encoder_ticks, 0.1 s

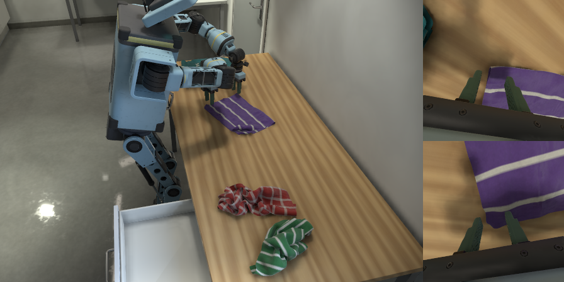R joints 88 -15 -108 77 76 -76 77, 325 147 823, 2 -5 -100, 34 -94 5, 41. L joints 92 38 -104 88 -99 65 -107, 499 217 828, 2 -5 -100, 35 -94 5, 43. Torso joints 486. Base. Camera -24 -1459 1893, 17 75 -64, 98 -22 0
3049,1875,814,2924,2908,1183,2925,41,3095,2483,862,3047,918,2783,829,43,486,0,0,2048

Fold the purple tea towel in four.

3025,1869,799,2904,2894,1197,2921,40,3075,2466,857,3031,905,2768,830,40,486,0,0,2048
